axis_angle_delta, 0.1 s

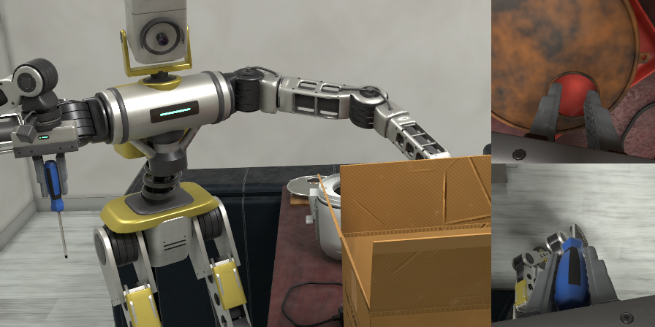R 298 -329 363, 0 0 -100, -33 -94 0, 24. L 537 418 71, 0 0 -100, -17 -99 0, 24. Base. Camera 1553 -581 817, -84 44 -33, 48 87 -7

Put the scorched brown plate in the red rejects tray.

right position: 0.0 0.0 0.0; gripper: 0.0
left position: 0.4 0.0 -3.2; rotation: 0.43 -0.90 -0.03 0.2; gripper: 3.3
base: 0.0 0.0 0.0
